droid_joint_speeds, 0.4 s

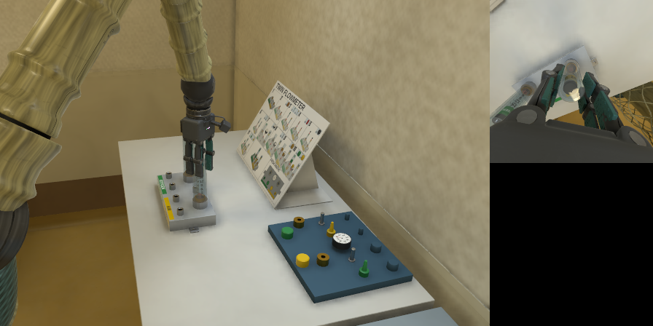R joints 139 -1 20 106 -20 -37 112, 709 -40 163, 0 0 -100, -98 -18 0, 36. Torso joints 691. Base. Camera -102 -822 743, 71 54 -45, 62 -78 3

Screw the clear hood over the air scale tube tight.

[-0.01, 0.00, 0.00, -0.01, 0.00, -0.02, -0.01, 0.55, 0.000, 0.000, 0.000, 0.000]
